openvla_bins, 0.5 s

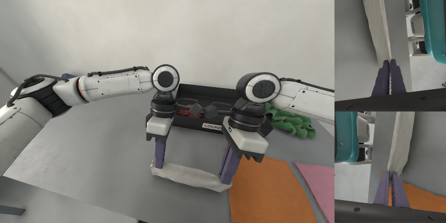R 168 191 326, -9 94 33, 19 -31 93, 7. L -24 163 357, -8 94 33, -20 31 -93, 5. Base. Head 6 43. Camera 478, 0 -73 -68

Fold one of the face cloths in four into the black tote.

134 131 165 119 126 130 10 134 131 165 119 127 129 0 128 128 128 128 128
